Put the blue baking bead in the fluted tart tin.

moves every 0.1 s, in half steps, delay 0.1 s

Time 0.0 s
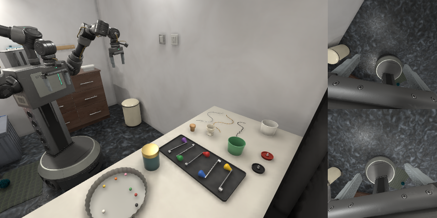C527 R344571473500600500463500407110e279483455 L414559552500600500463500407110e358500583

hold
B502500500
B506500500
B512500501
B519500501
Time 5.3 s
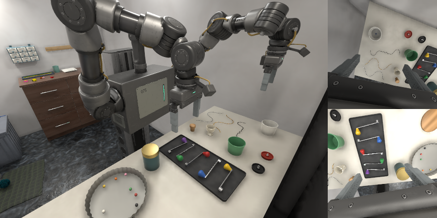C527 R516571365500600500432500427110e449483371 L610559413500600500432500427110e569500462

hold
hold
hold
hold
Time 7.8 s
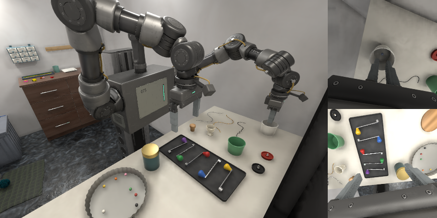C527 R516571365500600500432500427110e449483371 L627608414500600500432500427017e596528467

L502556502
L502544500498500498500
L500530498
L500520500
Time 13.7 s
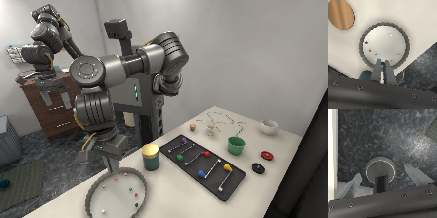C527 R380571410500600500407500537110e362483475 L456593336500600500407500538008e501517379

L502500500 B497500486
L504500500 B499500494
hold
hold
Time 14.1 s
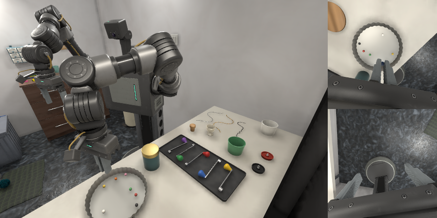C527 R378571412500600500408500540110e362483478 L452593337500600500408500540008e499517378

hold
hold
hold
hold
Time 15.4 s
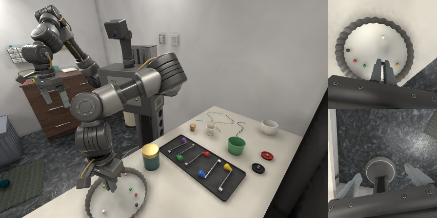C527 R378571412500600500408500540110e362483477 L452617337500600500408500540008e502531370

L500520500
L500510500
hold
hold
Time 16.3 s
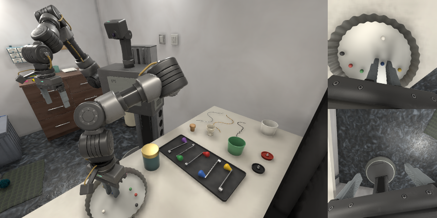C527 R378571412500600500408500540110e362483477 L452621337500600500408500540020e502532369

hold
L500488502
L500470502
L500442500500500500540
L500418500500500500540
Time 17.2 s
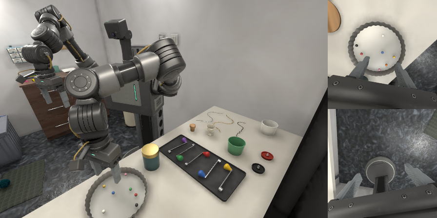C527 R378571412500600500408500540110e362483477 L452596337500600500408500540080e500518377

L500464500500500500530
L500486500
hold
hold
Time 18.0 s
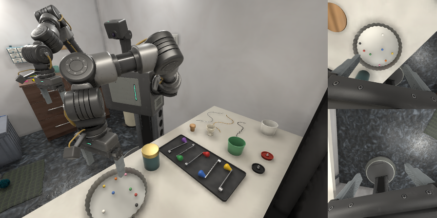C527 R378571412500600500408500540110e362483477 L452591337500600500408500540110e499516379

hold
hold
hold
hold
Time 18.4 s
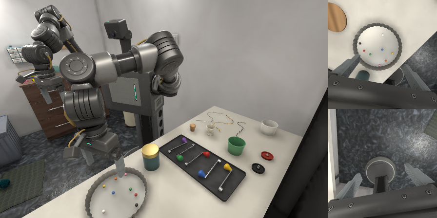C527 R378571412500600500408500540110e362483477 L452591337500600500408500540110e499516379

done
